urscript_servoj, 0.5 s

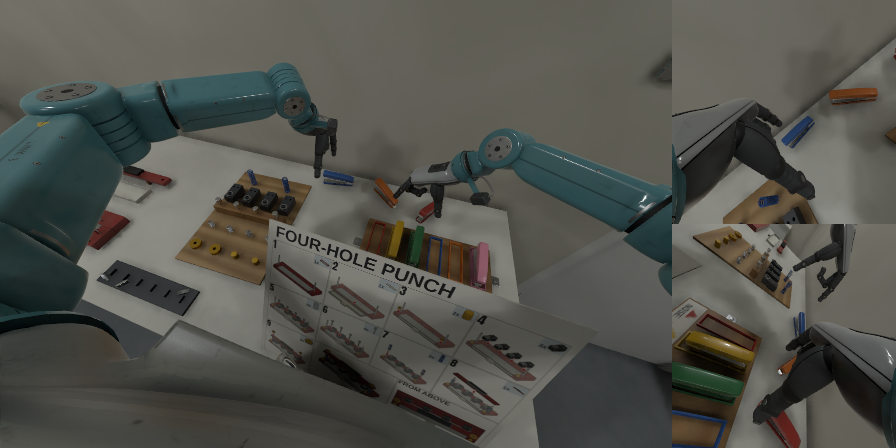R joints 89 22 -91 68 105 -50 -37, 588 -45 99, 1 0 -100, 27 96 0, 71, tips 15 -12 123, 15 104 124, 7 44 74. L joints 95 43 -91 88 68 -62 51, 613 212 147, -12 -9 -99, -99 3 12, 70, tips 15 11 123, 15 -103 124, 6 -44 74. Torso joints 268. Base. Camera 153 24 533, 56 20 -80, 33 -94 0
servoj([1.5613, 0.3904, -1.5957, 1.1902, 1.8262, -0.8775, -0.6461]) # right
rq_move(68) # right
set_thumb([0.015, -0.012, 0.123]) # right
set_index([0.015, 0.104, 0.124]) # right
set_middle([0.007, 0.044, 0.074]) # right
servoj([1.6613, 0.7468, -1.5820, 1.5357, 1.1836, -1.0844, 0.8882]) # left
rq_move(69) # left
set_thumb([0.015, 0.011, 0.123]) # left
set_index([0.015, -0.103, 0.124]) # left
set_middle([0.006, -0.044, 0.074]) # left
set_torso([0.268])
set_base([0.000, 0.000, 0.0000])

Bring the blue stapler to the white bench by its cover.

servoj([1.5618, 0.3909, -1.5960, 1.1917, 1.8256, -0.8771, -0.6447]) # right
rq_move(141) # right
set_thumb([0.015, 0.003, 0.125]) # right
set_index([0.016, 0.077, 0.107]) # right
servoj([1.6080, 0.5669, -1.6052, 1.2143, 0.9816, -1.0381, 1.0052]) # left
rq_move(169) # left
set_thumb([0.015, -0.014, 0.125]) # left
set_index([0.015, -0.074, 0.125]) # left
set_base([0.000, 0.000, -0.0001])
